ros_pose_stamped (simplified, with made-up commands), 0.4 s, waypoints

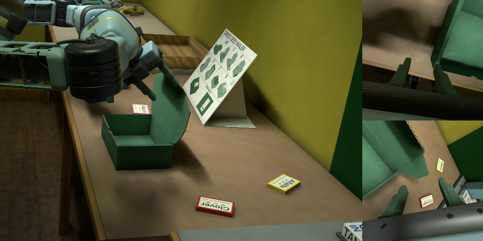R 542 -148 251, 72 9 -69, 68 -32 66, 61. L 458 160 120, 4 0 -100, 7 -100 1, 46. Base. Camera 185 -1386 660, 30 89 -36, 95 -27 12
right_pose: {position: {x: 0.5422, y: -0.1485, z: 0.2512}, orientation: {x: 0.736, y: 0.550, z: 0.344, w: 0.193}}
right_gripper: {position: 0.0612}
left_pose: {position: {x: 0.4581, y: 0.1602, z: 0.1204}, orientation: {x: 0.999, y: 0.035, z: 0.021, w: 0.003}}
left_gripper: {position: 0.0459}
base: {forward: 0.0000, left: 0.0000, turn_left: 0.000}

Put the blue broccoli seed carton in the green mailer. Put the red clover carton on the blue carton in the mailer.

right_pose: {position: {x: 0.5737, y: -0.2199, z: 0.2112}, orientation: {x: 0.894, y: 0.307, z: 0.291, w: 0.149}}
right_gripper: {position: 0.0702}
left_pose: {position: {x: 0.4596, y: 0.2742, z: 0.1204}, orientation: {x: 0.992, y: 0.109, z: 0.060, w: -0.007}}
left_gripper: {position: 0.0608}
base: {forward: -0.0004, left: 0.0004, turn_left: 0.000}
